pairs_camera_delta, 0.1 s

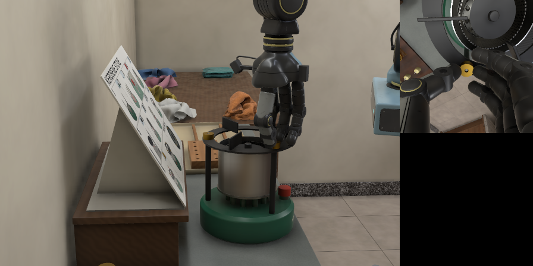R 155 5 1142, 0 96 28, 54 -24 81, 17, tips 0 -20 175, 30 16 177, 0 20 178, -30 15 177. Base. Camera 1369, 0 -96 -29

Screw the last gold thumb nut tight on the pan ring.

position x=+0 y=-2 z=+0 rotation rx=+0.3 ry=+3.0 rz=+1.1 grip=+1 thumb thumb_x=+0 thumb_y=-1 thumb_z=+0 index index_x=+0 index_y=+1 index_z=+0 middle middle_x=+0 middle_y=+1 middle_z=+0 ring ring_x=+0 ring_y=+2 ring_z=+0 | base forward=+0 left=+0 turn_left=+0.0
